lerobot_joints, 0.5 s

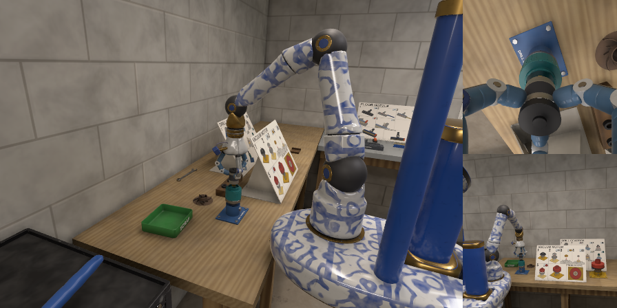R joints 54 17 44 120 -15 50 49, 418 -99 1022, -1 0 -100, 64 -77 0, 30, tips 0 -23 132, 20 11 132, -21 12 132. Torso joints 583. Base. Camera 78 744 1416, 37 -87 -32, -92 -40 3
{"j1.pos": 54.0, "j2.pos": 16.7, "j3.pos": 43.9, "j4.pos": 119.6, "j5.pos": -15.2, "j6.pos": 49.6, "j7.pos": 48.8, "grip.pos": 21, "thumb_x.pos": 0.0, "thumb_y.pos": -22.7, "thumb_z.pos": 131.9, "index_x.pos": 19.6, "index_y.pos": 11.0, "index_z.pos": 131.7, "middle_x.pos": -20.5, "middle_y.pos": 11.9, "middle_z.pos": 132.1, "t1.pos": 582.6, "forward.pos": 0.0, "left.pos": 0.0, "turn_left.pos": 0.0}

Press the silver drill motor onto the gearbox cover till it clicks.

{"j1.pos": 52.9, "j2.pos": 18.2, "j3.pos": 43.0, "j4.pos": 120.4, "j5.pos": -16.8, "j6.pos": 47.7, "j7.pos": 50.3, "grip.pos": 11, "thumb_x.pos": 0.0, "thumb_y.pos": -7.7, "thumb_z.pos": 122.9, "index_x.pos": -0.3, "index_y.pos": -0.1, "index_z.pos": 117.7, "middle_x.pos": -0.4, "middle_y.pos": 0.0, "middle_z.pos": 117.2, "t1.pos": 582.6, "forward.pos": 0.0, "left.pos": 0.0, "turn_left.pos": 0.0}
